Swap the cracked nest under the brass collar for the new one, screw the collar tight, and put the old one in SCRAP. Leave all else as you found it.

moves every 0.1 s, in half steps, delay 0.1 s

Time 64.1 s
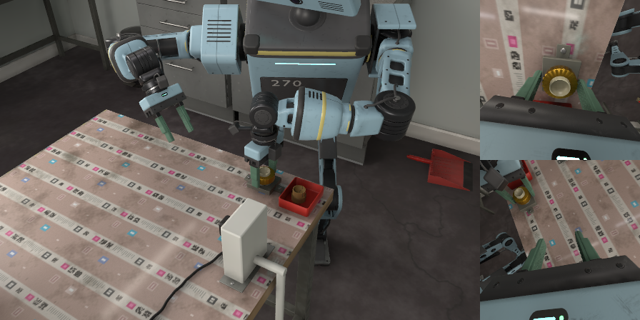C538 R452676502542579455428500431056e399653595 L508702487500600501548500588067e584653484

hold
hold
L500500500502500500478
hold
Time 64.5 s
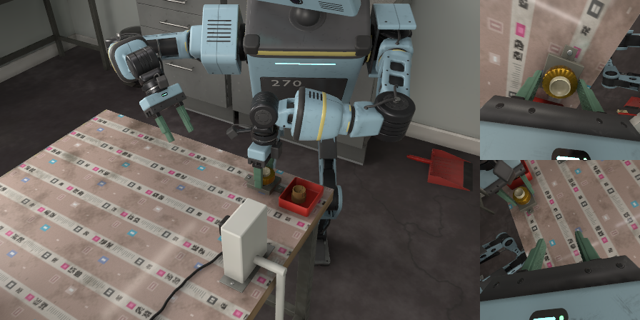C538 R452676502542579455428500431056e399653595 L507702487500600501543499590067e584653484

hold
hold
L500500500498504500500
L500500500498538500500
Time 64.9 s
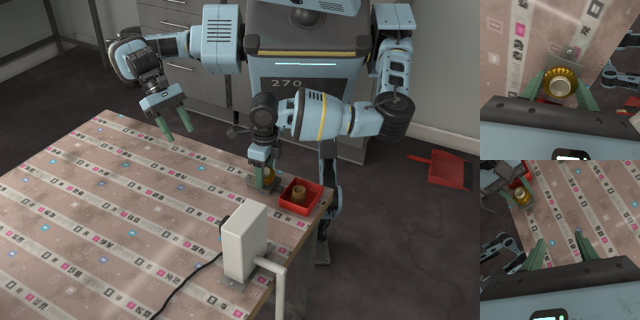C538 R452676502542579455428500431056e399653595 L507702487500600501543499591057e584653484

L500500500500582500500
L500502500500606500500
L500502500498614500500
L500502500498612500500
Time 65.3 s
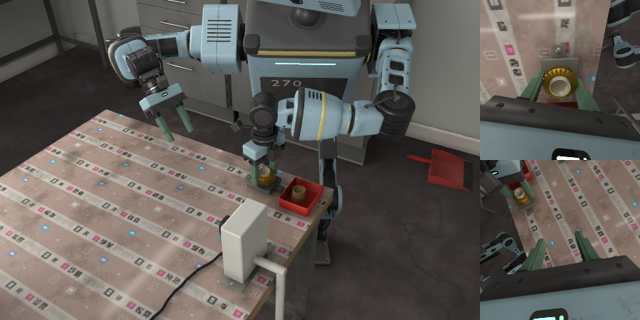C538 R452676503542579455428500431056e399653595 L507702487500600501586499551057e584651484

L500502500500614500500
L500502500500614500500
L500502500500614502500
L500502500500614502500
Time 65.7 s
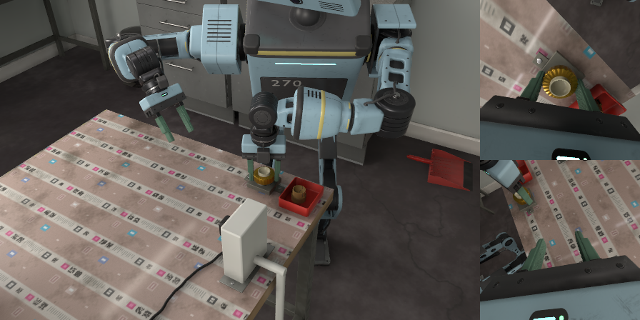C538 R452676502542579455428500431056e399653595 L507702486501600501595500470057e584650484

L500502500500614502500
L500502500500614502500
L500500500500612500500
L500500500500612500500
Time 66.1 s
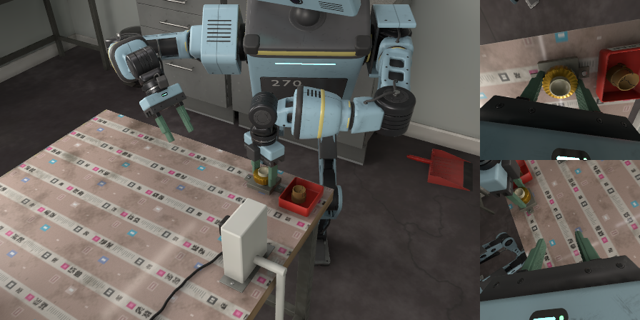C538 R452676503542579455428500431056e399653595 L507702487501600500542500409057e584648484

L502500500500614500500
L502500500500614500500
L502500500500614500500
L502500500500614500500
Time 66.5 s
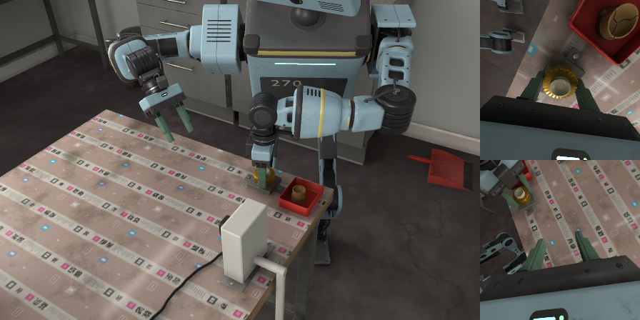C538 R452676502542579455428500431056e399653595 L507702487500600500461500408057e584647483

L502500500500614500500
L502500500500614500500
L502500500500614500500
L502500500500614500500
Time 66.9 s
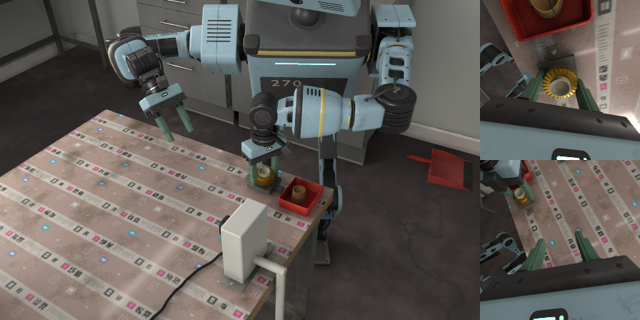C538 R452676502542579455428500431056e399653595 L507702487500600500405500468057e584647483

L500500500500612500500
L500500500500612500500
L500500500500612500500
L500500500500614500500
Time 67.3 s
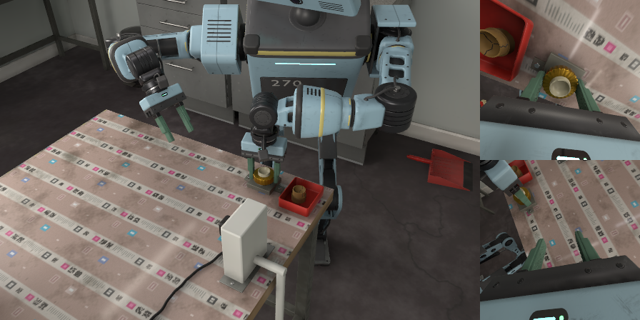C538 R452676502542579455428500431056e399653595 L507702487500600501413500549057e584646483

L500500500500612500500
L500500500500576500500
hold
L500500500500506500500
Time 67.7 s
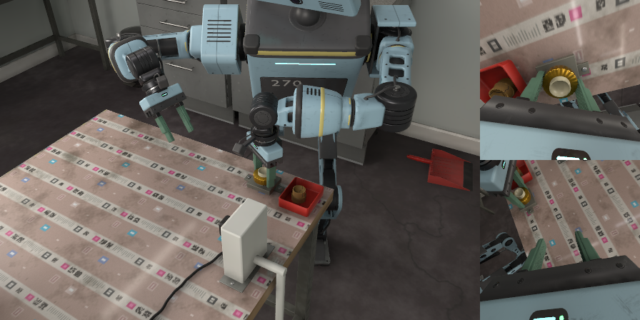C538 R452676502542579455428500431056e399653595 L507702487500600501460499592057e584646483

hold
hold
L500500500500500500510
hold
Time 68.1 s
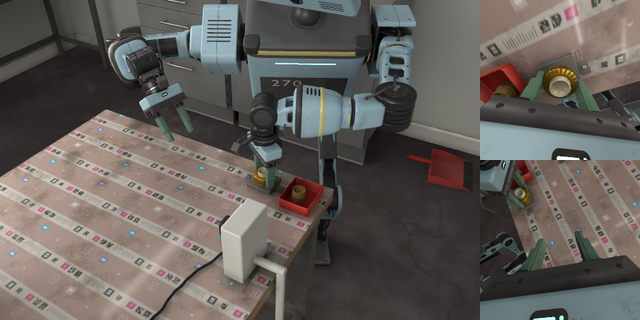C538 R452676502542579455428500431056e399653595 L507702487500600501461499592058e584646483

hold
hold
L500500500500496500500
L500500500500462500500
